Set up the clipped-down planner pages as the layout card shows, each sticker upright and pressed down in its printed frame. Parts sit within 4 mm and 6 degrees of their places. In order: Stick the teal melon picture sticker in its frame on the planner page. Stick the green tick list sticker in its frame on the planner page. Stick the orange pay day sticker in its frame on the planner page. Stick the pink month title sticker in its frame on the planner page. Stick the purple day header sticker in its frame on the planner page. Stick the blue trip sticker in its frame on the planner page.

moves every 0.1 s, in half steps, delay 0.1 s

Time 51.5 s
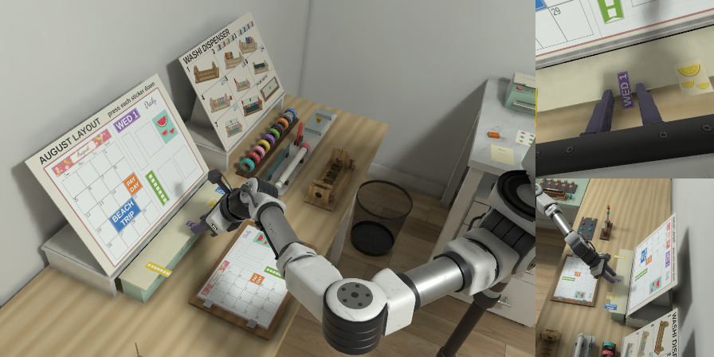C540 R471711448439574528541500591032e546653351

hold
R500500500
R500500500500500500481
hold
hold
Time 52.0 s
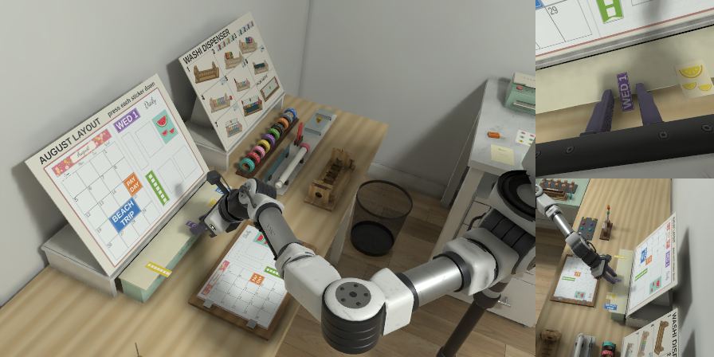C540 R471712448439574528541500591031e545653352

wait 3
R500500500500500500497
hold
hold
R500492498
R502486498
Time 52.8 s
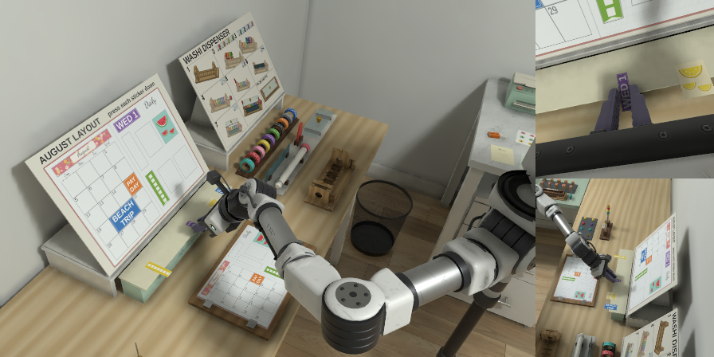C540 R471712448439574528541500591016e545653352

R508482497500506500500
R512484498500514500500
R515486496500524500500
R517488494500532500500
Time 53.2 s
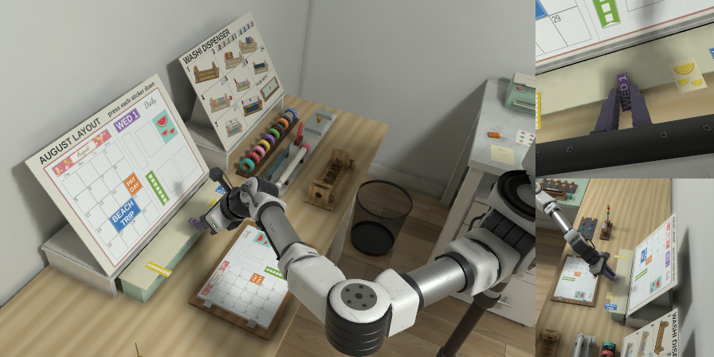C540 R473708447441574532548500588016e546651349

R519490492498536500500
R523492493498538498500
R525496493498538498500e517478476
R523498493500538500500e517480478
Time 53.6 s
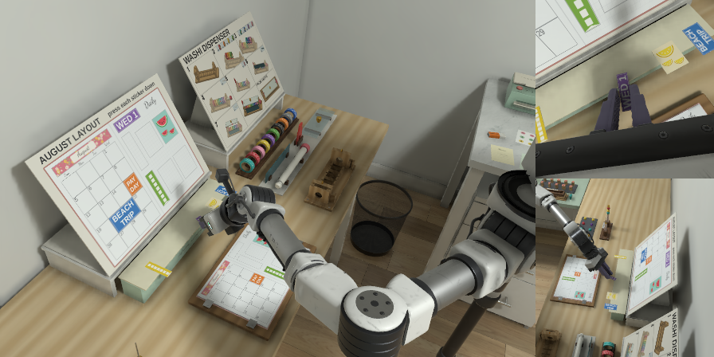C540 R477706446451575545569501572016e550647343

R523500493500538500500e512496483
R523502493498538498500
R523504493498538500500
R523510493498538500500
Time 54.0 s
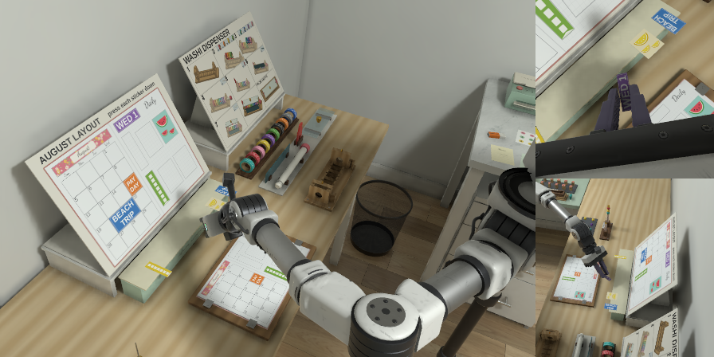C540 R482706445466575556586501551016e553646339

R523512493498538500500
R523512493498538500500
R523514495500538500500
R521514495500538500500
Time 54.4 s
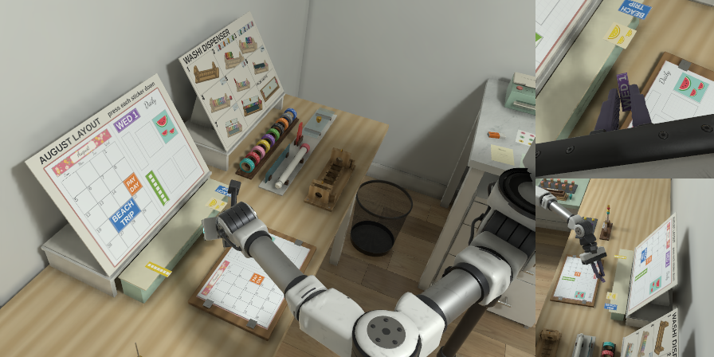C540 R487709443482576563597501525016e555653337

R519516494498538498500
R519518494498540500500
R519520496498540500500
R517520496498538500500
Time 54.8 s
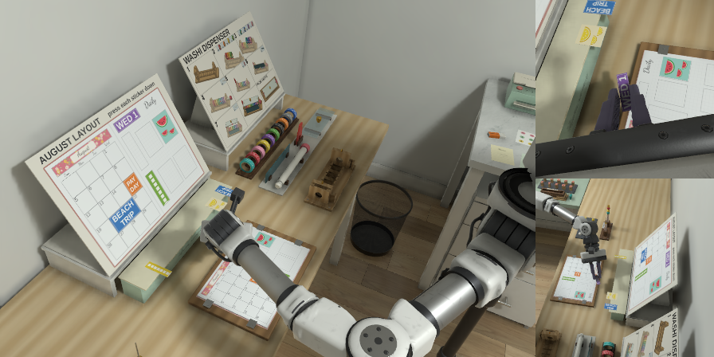C540 R492712442501576565600501497016e554661339

R515520496498536500500
R513520494498536500500
R511520495498534500500
R508518497498528500500
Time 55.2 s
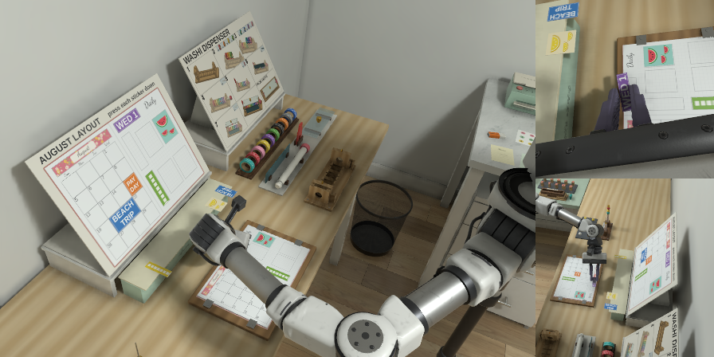C540 R495716441518577562596501471016e551665344

R506516499500520500500
R506512499500512500500
R502508498
hold
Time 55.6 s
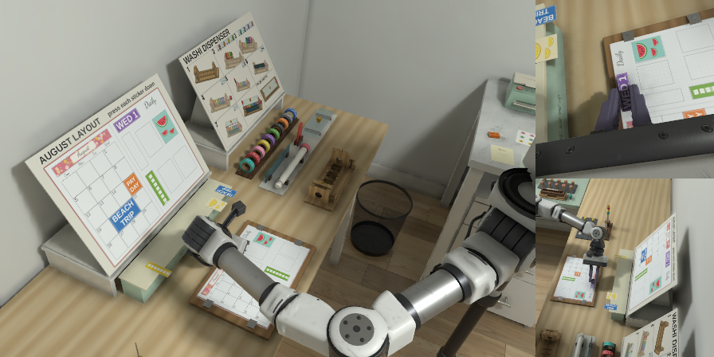C540 R496719441526577559591501458016e549667348

hold
hold
R500506500
R500514500
R500516500
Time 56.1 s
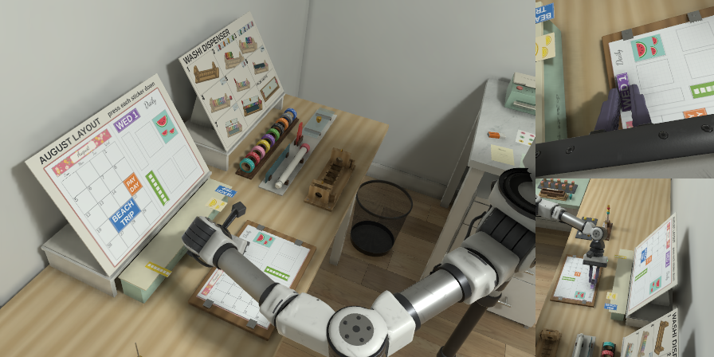C540 R496720441526577559591501459016e549667348

R500514500498500500515
R500508500498500500506
R500502500500500500500
hold
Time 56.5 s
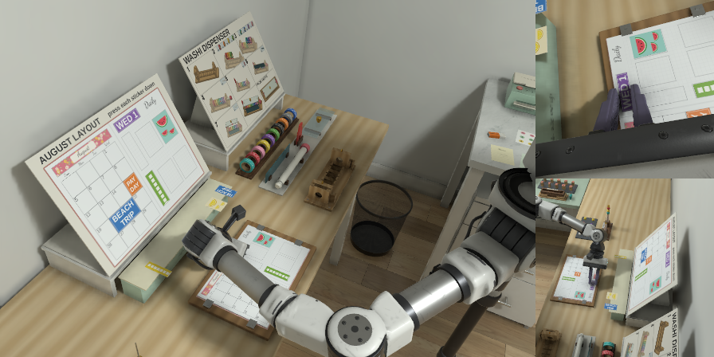C540 R496723441526577558591500459025e549668349

hold
hold
hold
hold
R500492500
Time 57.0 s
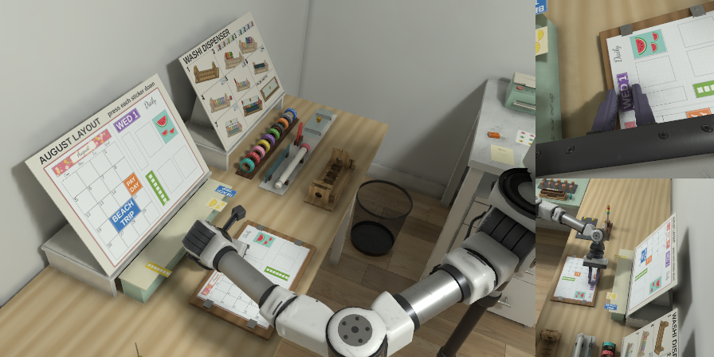C540 R496723441526577558591500459022e549668349

R500486502500500500490
R503488508
R508496517
R508500515
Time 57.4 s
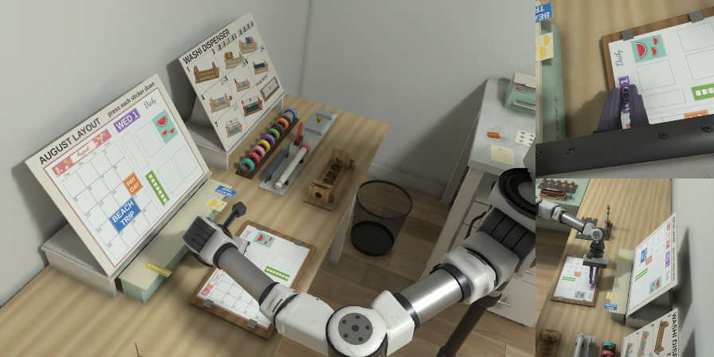C540 R496721442526577558591500459012e549667349

hold
R500500500
R498500500500500500488
R500500500
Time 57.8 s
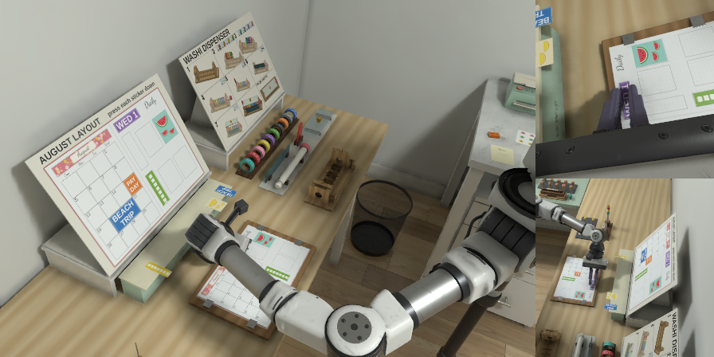C540 R497721443526577558591500459012e549667349

hold
hold
hold
hold
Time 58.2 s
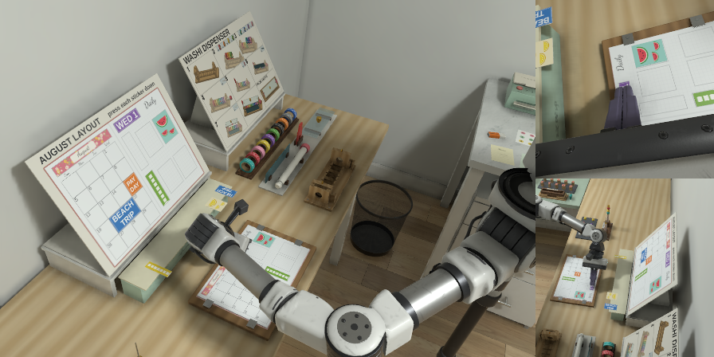C540 R497721443526577558591500458000e549667349

R500502500
R500506500
R500512500
R500514500
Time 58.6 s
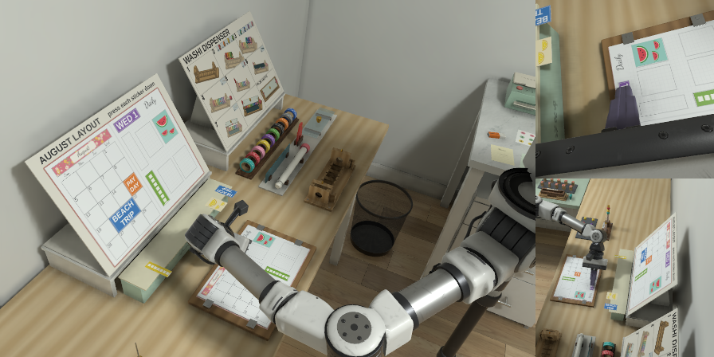C540 R497722443526577558591500459000e549668349

R500512500
R500510500
hold
R498500498
R497492496
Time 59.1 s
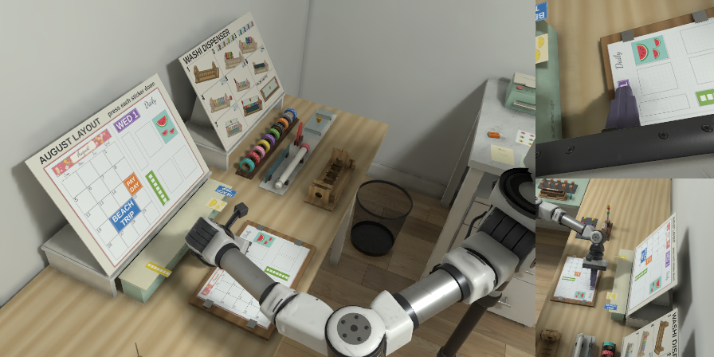C540 R497723443526577559591500459000e549669350

R492492483
R487498474
R491510479
R497516492
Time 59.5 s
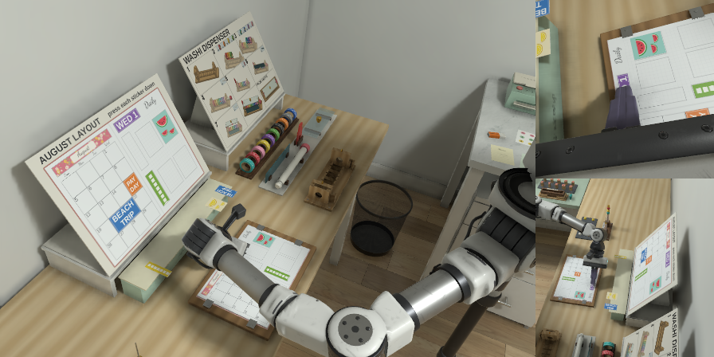C540 R496722440526577558591500459000e549668349

hold
R500508500
R500500502
R503490508
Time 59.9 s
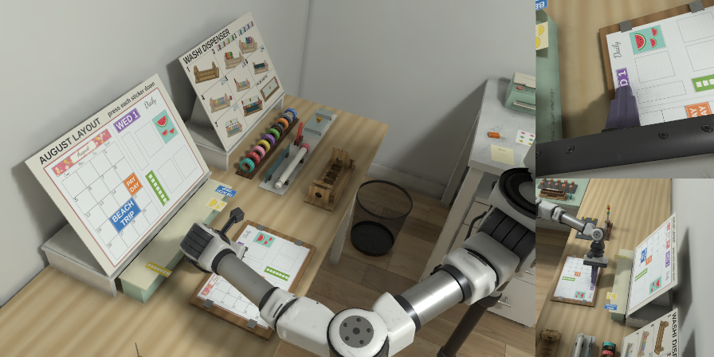C540 R495723439526577559591501458000e549669348

R516490534
R527494554
R521504543
R508510517
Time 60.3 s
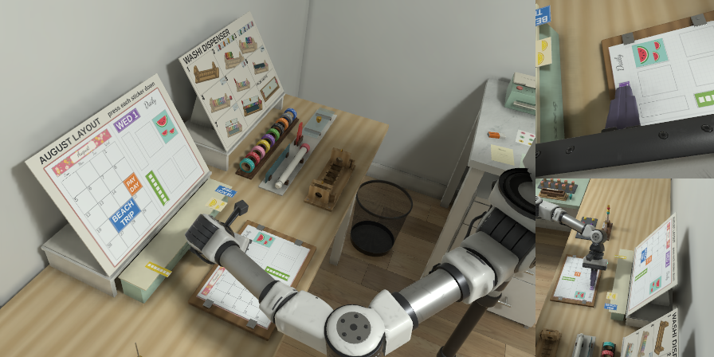C540 R498721445526577558591500458000e548668350

R500512502
R500512500
hold
hold
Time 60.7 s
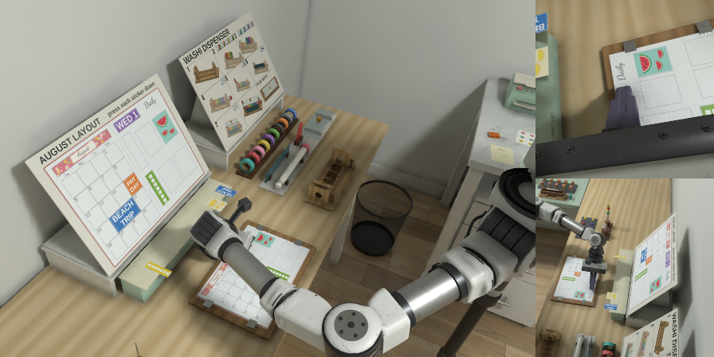C540 R499723447526577558591500458000e548669351

hold
R500500502500494500540
R499490504500486500540
R501476508500476500540
R500466512500468500540
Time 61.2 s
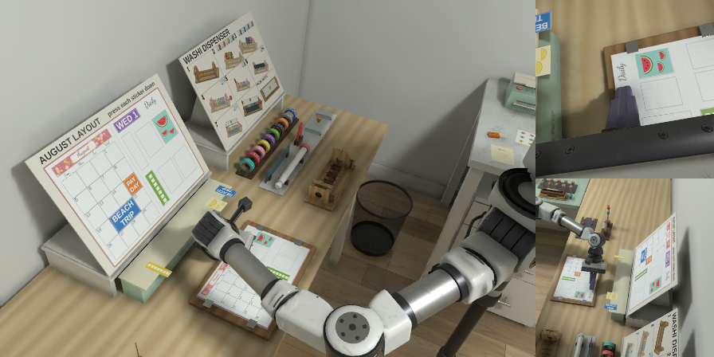C540 R499722448524577560593500463000e549669350

R500466516500464500537
R500470518500462500500
R499470520500462500500
R499472524500462500500
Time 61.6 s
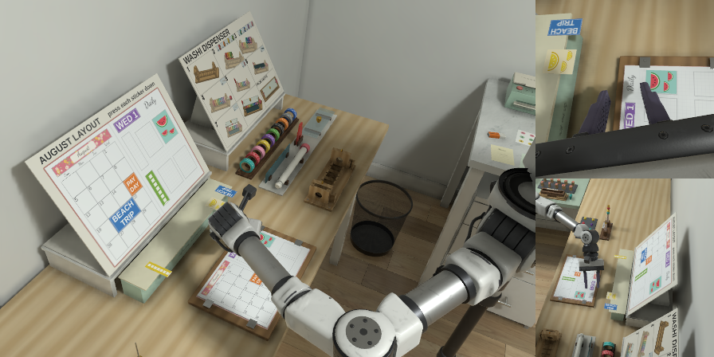C540 R499715451508577563599500487045e551663344

R498474528502462500500
R496478528502462500500
R496480530500464500500
R498482532500464500500e485436522
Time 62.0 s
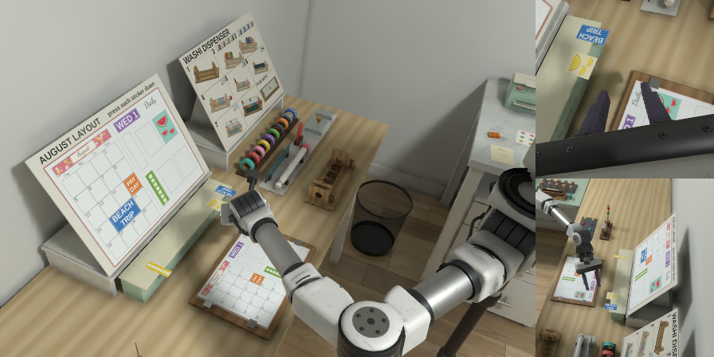C540 R498710456490577563599500515045e551654343

R498486534502462500500e484438528
R496488534502462500500
R493488535500462500500
R493492535500462500500
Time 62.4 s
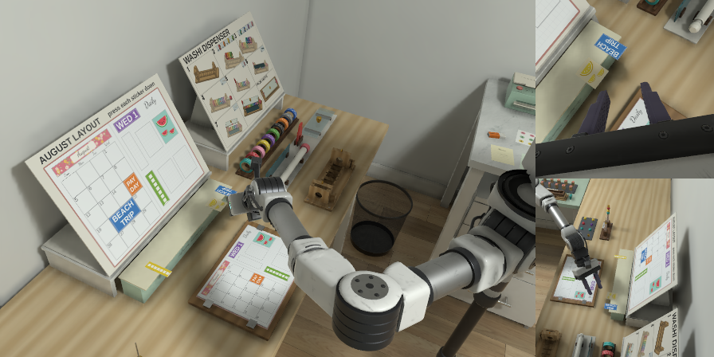C540 R497707464473576559591500541045e547642348

R491494535500462500500
R490496533502462500500
R488500533502462500500
R487504535500462500500
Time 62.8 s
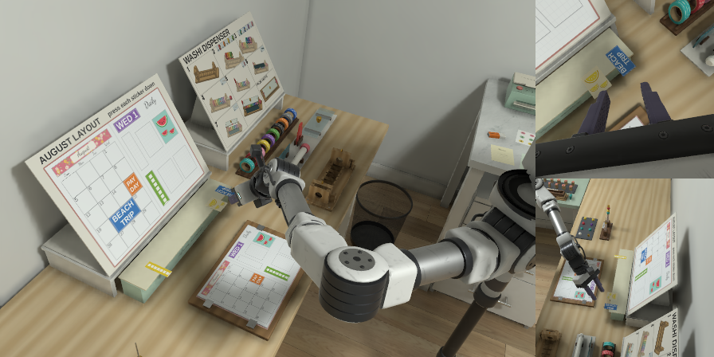C540 R496705471459577549577500564045e543640357

R485504534500460500500
R482506530502462502500
R483508524500466502500e482508558
R484508518500472500500e487502551
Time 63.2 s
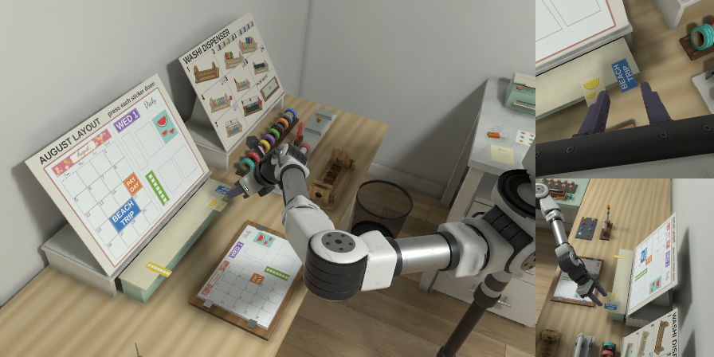C540 R492706478446576536556500583045e538644369

R486506512500480500500
R491506507500486500500
R496502503
hold
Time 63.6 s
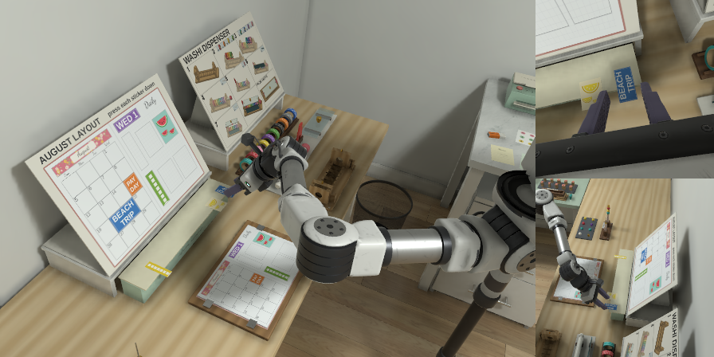C540 R489708480441576527542500591045e536645377

hold
R500500500
R500502500
R494510503
R487518506
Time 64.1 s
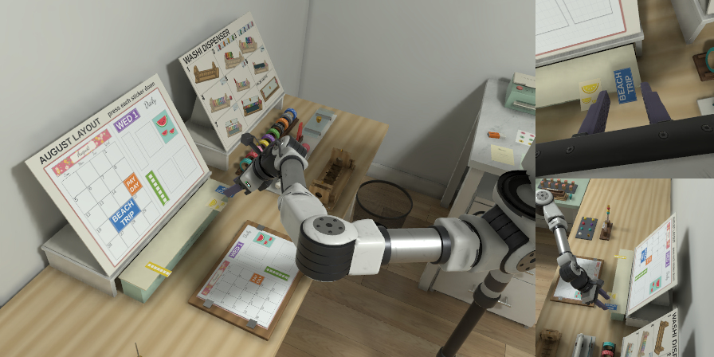C540 R489708481441576527541500591045e536645378

R485520506
R487516504
R494508503
hold
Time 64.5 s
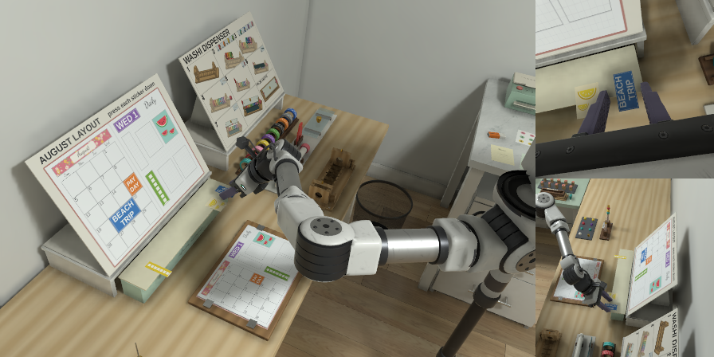C540 R486712482441576527541500591045e535648379

hold
R500500500500500500480
hold
hold
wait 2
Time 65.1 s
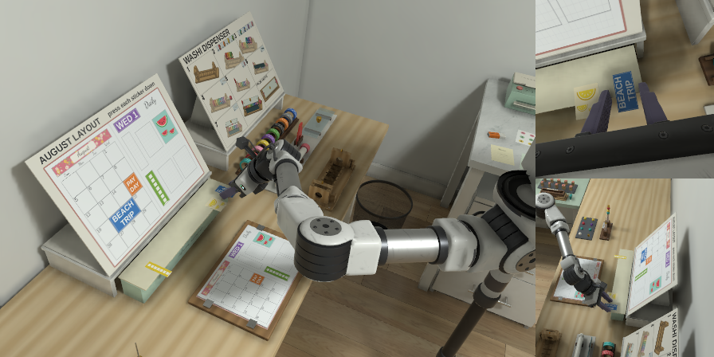C540 R486712482441576527541500591032e535648380

hold
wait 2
R502492498
R504484497
R510478487500504500500
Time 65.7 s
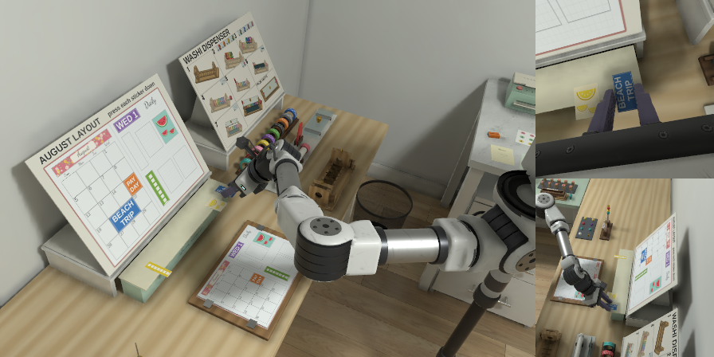C540 R486712482441576527541500591028e535648379

R515480474500510500500
R520484458500520500500
R521488448498532498500
R520490440498538498500
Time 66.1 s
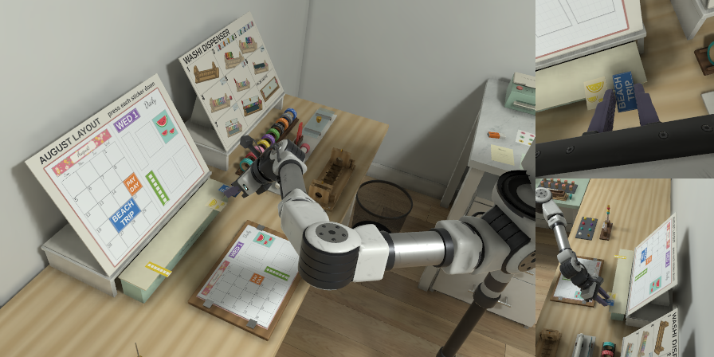C540 R490708477443576531548500588028e537645372

R518494438500538498500e535478416
R518498438500538500500e538476422
R518500438498540500500e542472425
R518504436498540498500e543474433
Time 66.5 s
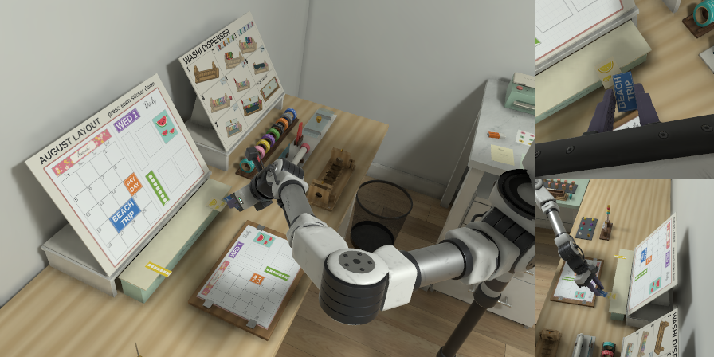C540 R494706464454577545570501571028e545640354

R516502436498538498500
R516504436498538500500
R516506436498540500500
R516508436498540500500
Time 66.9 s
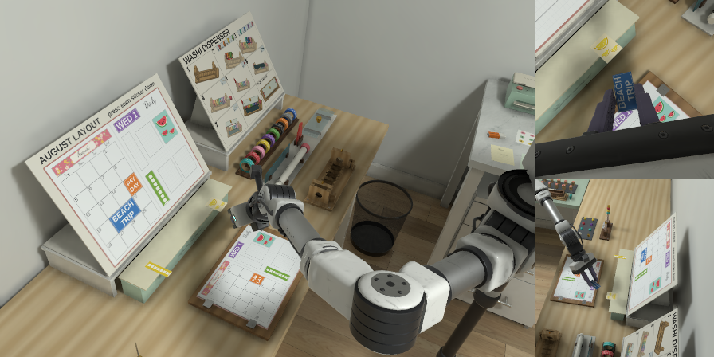C540 R498706451468577555587501549028e554636341

R518508438498540498500
R518510438498540498500
R518510438500540500500
R518512436500540500500
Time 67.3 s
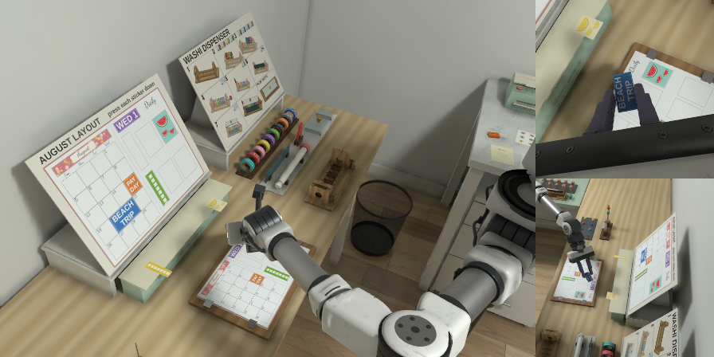C540 R502708437486578561598501522028e562645330

R518514436498540500500
R518516438498540500500
R520520438498540500500
R520522438498540500500
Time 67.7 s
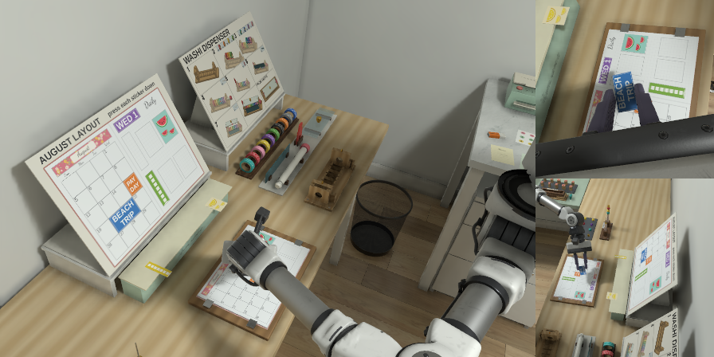C540 R506711424503578562600501493028e568654325

R520524440496538499500
R519524448496534499500
R516524458498528498500
R512522469500518498500
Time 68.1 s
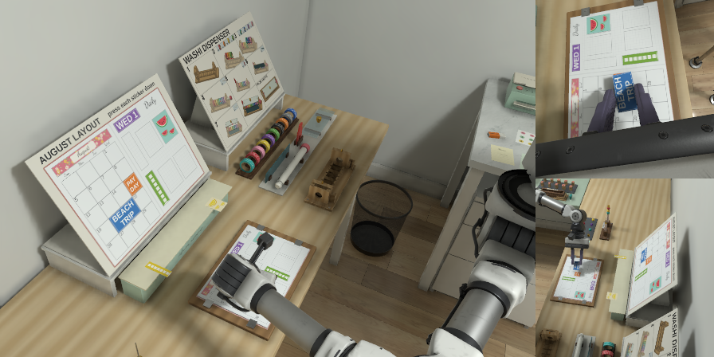C540 R510715411520579558594501466028e570659324

R511520479500508500500
R506512489
R502504496498500500500
hold
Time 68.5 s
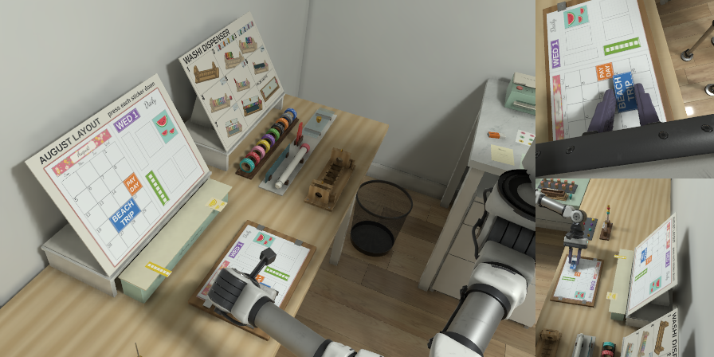C540 R512719407525579556591501459028e571661323

hold
R500508500
R500516500
R500518502
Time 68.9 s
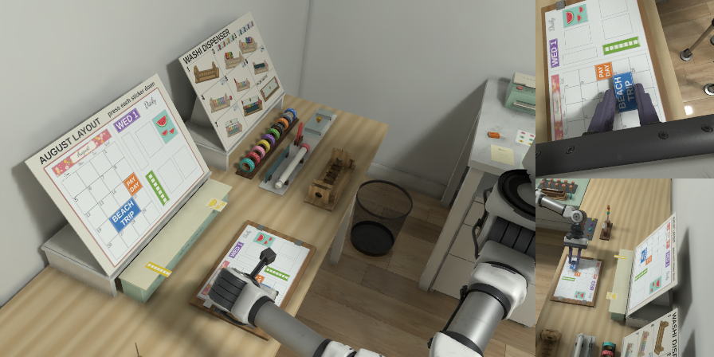C540 R512720407525579556591500459028e571661323

R500514502500500500515
R500508500500500500506
hold
hold
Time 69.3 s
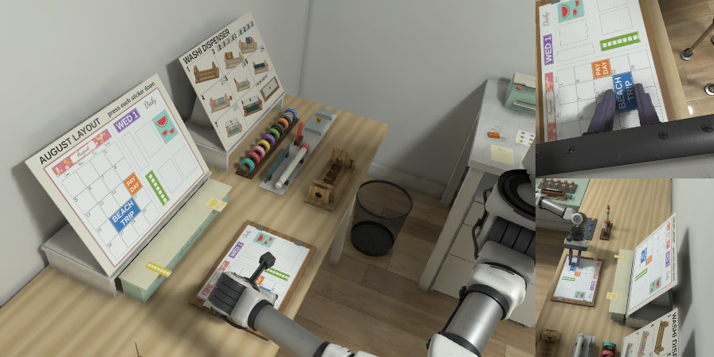C540 R512723407526579556591500459028e571663323

hold
hold
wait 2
R500492500
R500486502500500500478
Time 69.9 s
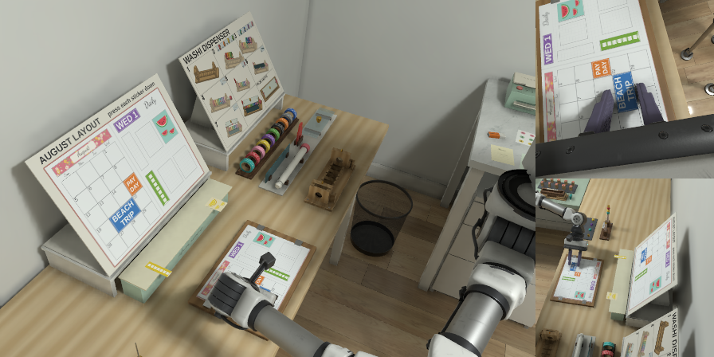C540 R512723407525579556591500459034e571663323

R505488511
R508494517
R506498513
hold
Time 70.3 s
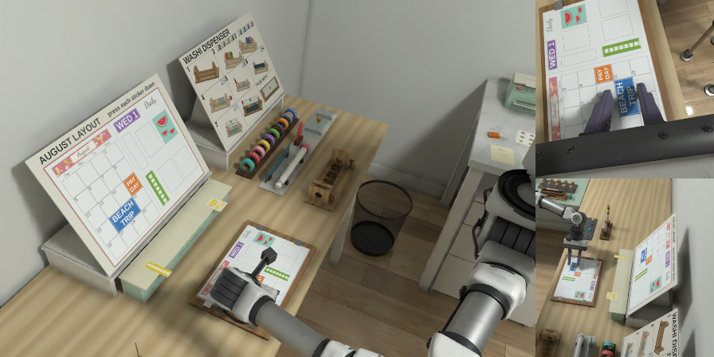C540 R513721408525579556591500459032e570662323

hold
R500500500500502500488
hold
R500502500500500500500
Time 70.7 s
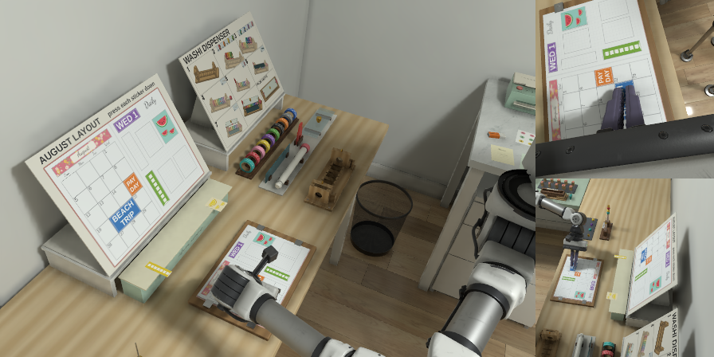C540 R513721409526579556591500458000e570662324

R500508500
R500512500
R500514500
R500512500
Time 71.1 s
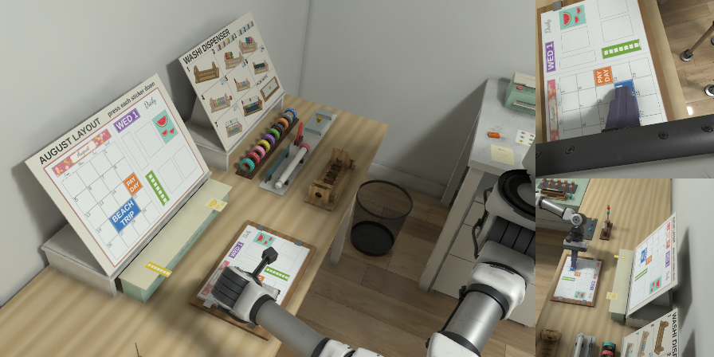C540 R513722409526579556591500458000e570662324

R500510500
hold
R498500498
R497492496
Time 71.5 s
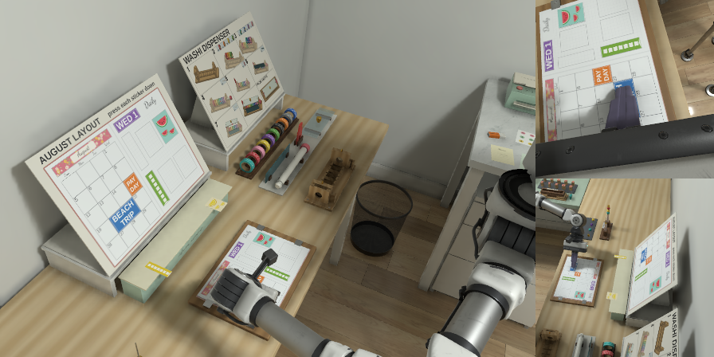C540 R513723409526579556591500458000e570663324

R492492483
R489498472
R491510479
R495516493
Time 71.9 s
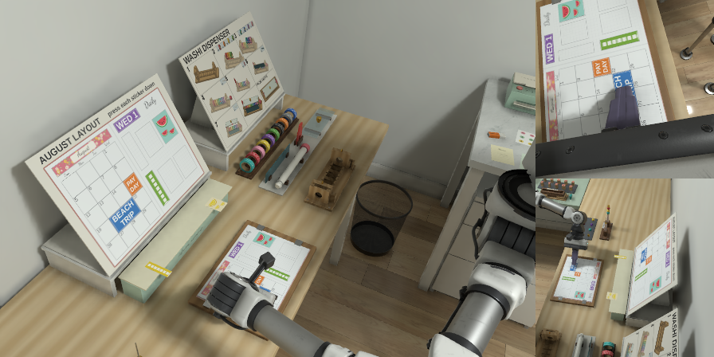C540 R512722405526579556591500458000e571662323

hold
hold
R500500502
R503492508
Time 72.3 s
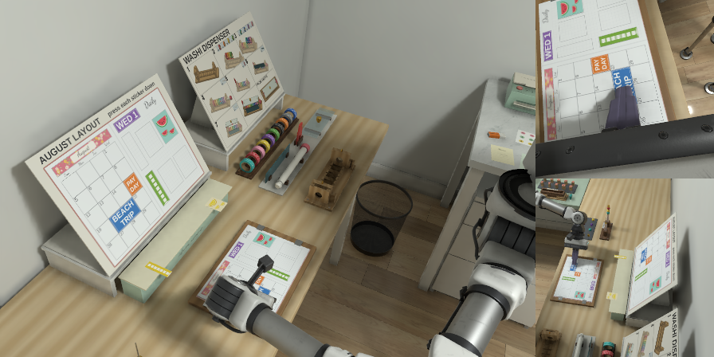C540 R512723405526579556591500458000e571663323

R516490534
R527494556
R521504543
R506510517
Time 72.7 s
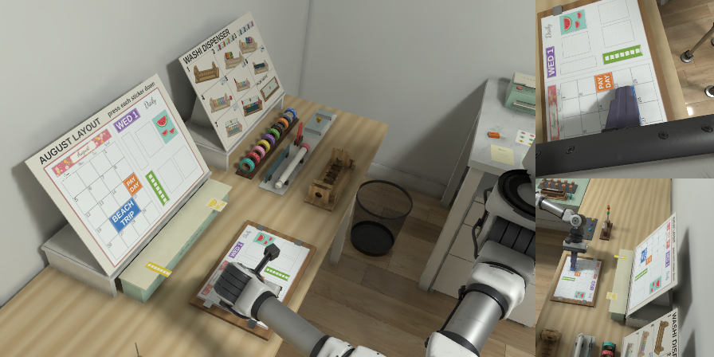C540 R515722413526579556591500458000e570662324

R500512502
R500510500
R500510498
hold
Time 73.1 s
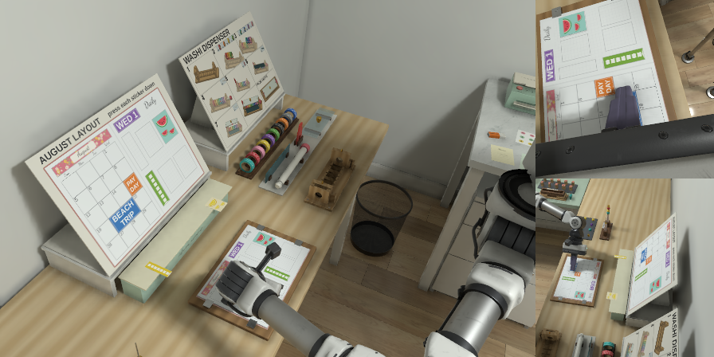C540 R515723413526579556591500458000e569663325

hold
R500492500500492500540
R500472500500484500540
R500442502502474500540
R498422502504466499540
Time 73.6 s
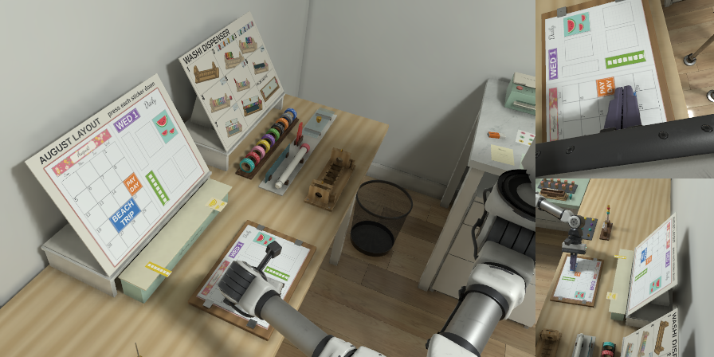C540 R515720413523579558593500464008e571662323

R498414504506462499540
R497414506506462499540
R497412506504462501540
R497414506504464501540
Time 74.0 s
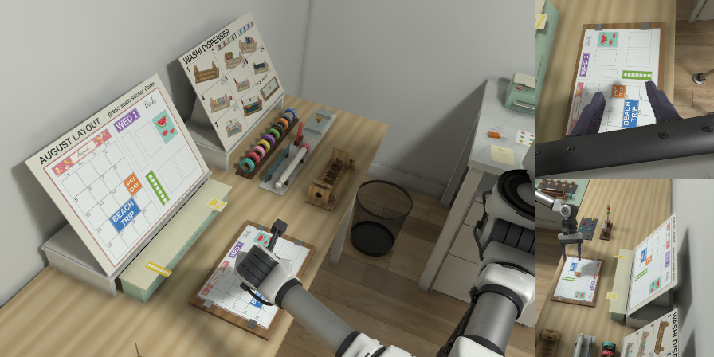C540 R515703414507577564599500489065e578654317

R497424506504468499531e528446485
R497436506504472499500e523450491
R497452506504480501500e519458494
R499470504502486500500e512474498
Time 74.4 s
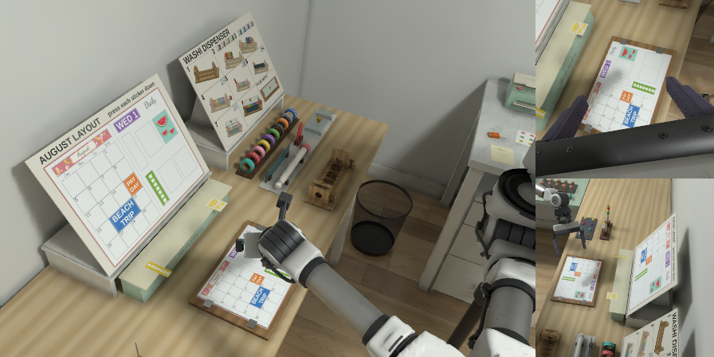C540 R514687415491575565599500513110e584642315

R500484502
R500496500502498500500
hold
hold
